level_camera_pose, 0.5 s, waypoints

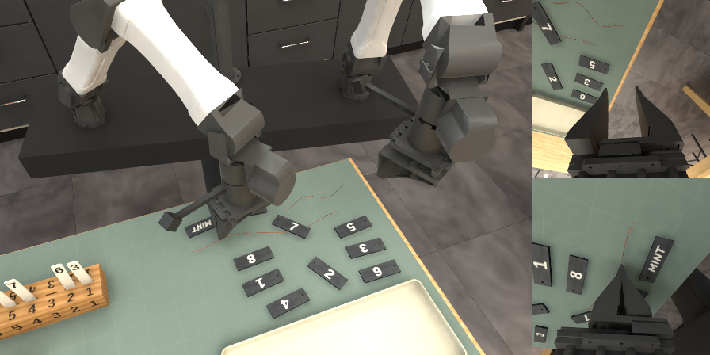R -85 649 420, -1 100 0, -59 -1 81, 0. L 210 538 490, -1 100 1, 66 -1 75, 40. Camera 666, 0 76 65, 100 0 0
R479662355499600500441499581000 L552634373499600501566499575040

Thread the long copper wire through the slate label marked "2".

R465661356499600501451499587000
